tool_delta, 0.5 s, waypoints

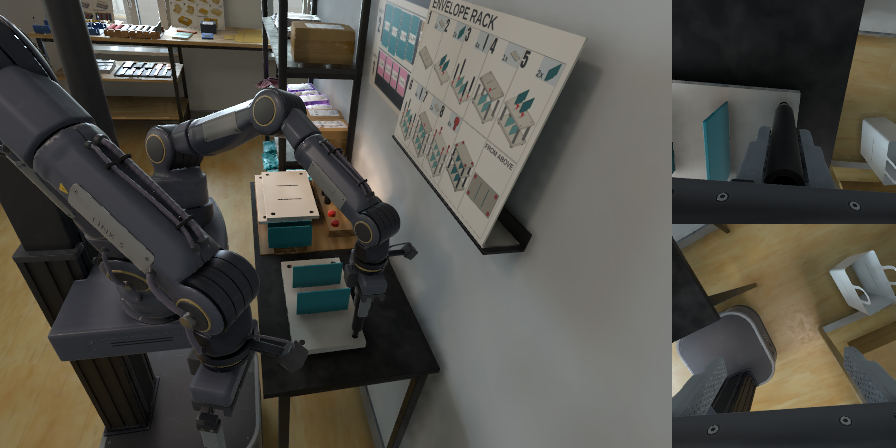R -98 531 286, 0 100 0, -14 0 -99, 110. L 111 636 572, 0 100 0, 20 0 -98, 25. Base. Camera 772, 5 59 81, 100 -9 0

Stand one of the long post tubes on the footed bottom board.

R500500500 L500501530500500500496 B500500500
